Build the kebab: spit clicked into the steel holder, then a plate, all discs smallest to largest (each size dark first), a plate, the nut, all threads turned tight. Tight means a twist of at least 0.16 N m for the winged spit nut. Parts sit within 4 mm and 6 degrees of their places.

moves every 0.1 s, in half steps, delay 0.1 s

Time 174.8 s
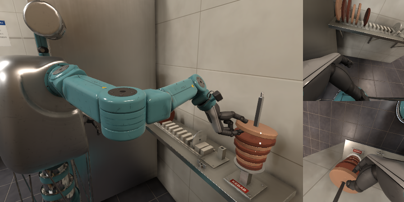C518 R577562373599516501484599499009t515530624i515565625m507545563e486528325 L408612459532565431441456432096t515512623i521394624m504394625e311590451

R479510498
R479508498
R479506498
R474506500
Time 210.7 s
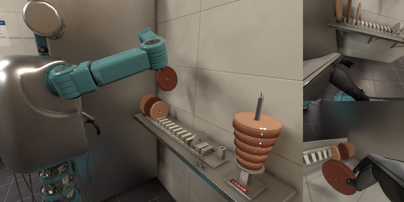C518 R516526488575564517447542574004t517533624i516560625m507545563e504502399 L408612459532565431441456432096t515512623i521394624m504394625e311589451

R550476404480496485500
R548476403480496485500
R548476403481494483500e501490433
R548478403481494483500
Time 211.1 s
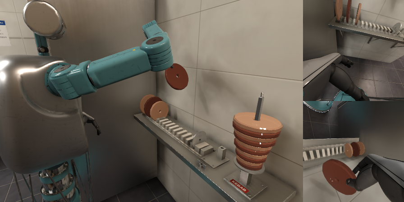C518 R527521468581558513449557565004t517533624i516560625m507545563e506501384 L408612459532565431441456432096t515512623i521394624m504394625e311589451

R549476401480494485500
R550476404480494485500
R548476403481494483500t499529487
R548476403481496483500
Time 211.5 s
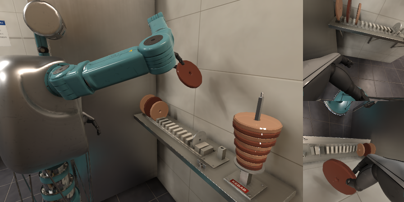C518 R538516447586550510453570554004t517533624i516560625m507545563e506501370 L408612459532565431441456432096t515512623i521394624m504394625e311590451

R548474403481496483500
R547476405481494483500
R547476405481494483500
R548474403481496483500e483506449
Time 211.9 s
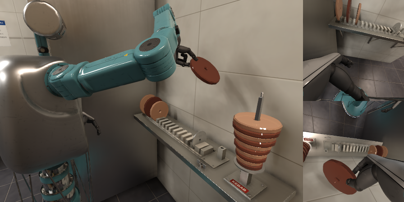C518 R548511426591541508460582542004t517533624i516560625m507545563e504504358 L408612459532565431441456432096t515512623i521394624m504394625e311590451

R548478403481496483500
R547482405481494483500
R545492411481494483500
R544506414481494483500
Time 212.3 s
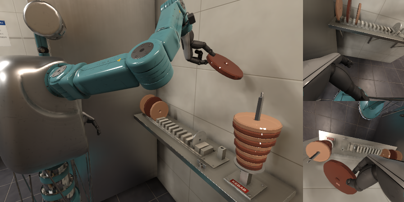C518 R559506406595531508468590529004t517533624i516560625m507545563e500507347 L408612459532565431441456432096t515512623i521394624m504394625e311590451

R539520421481494483500
R534532427481494483500
R530538435483494484500
R531540439484494487500
